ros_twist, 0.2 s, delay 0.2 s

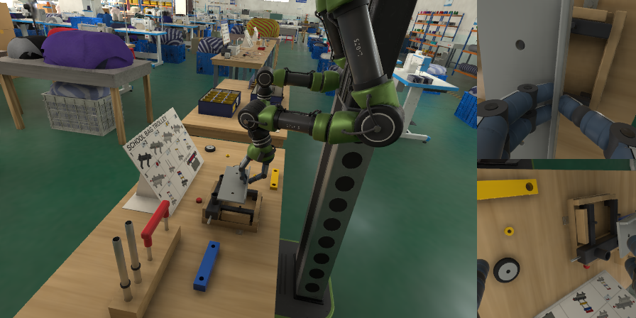R 202 -138 217, -5 60 -80, 4 80 60, 126, tips 0 -75 146, 12 74 147, -12 74 147. L 208 168 168, 28 0 -96, -96 -7 -28, 0, tips 0 9 144, 12 -8 147, -12 -8 147. Base. Camera 137 957 685, 12 -87 -49, -98 -18 7

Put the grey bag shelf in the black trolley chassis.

right_twist: {linear: {x: 0.000, y: 0.000, z: 0.000}, angular: {x: 0.00, y: 0.00, z: 0.00}}
right_gripper: {position: 0.126}
right_thumb: {thumb_x: 0.000, thumb_y: 0.000, thumb_z: 0.000}
right_index: {index_x: 0.000, index_y: 0.000, index_z: 0.000}
right_middle: {middle_x: 0.000, middle_y: 0.000, middle_z: 0.000}
left_twist: {linear: {x: -0.014, y: -0.020, z: -0.076}, angular: {x: -0.02, y: 0.08, z: 0.00}}
left_gripper: {position: 0.000}
left_thumb: {thumb_x: 0.000, thumb_y: 0.000, thumb_z: 0.000}
left_index: {index_x: 0.000, index_y: 0.000, index_z: 0.000}
left_middle: {middle_x: 0.000, middle_y: 0.000, middle_z: 0.000}
cmd_vel: {linear: {x: 0.000, y: 0.000}, angular: {z: 0.00}}
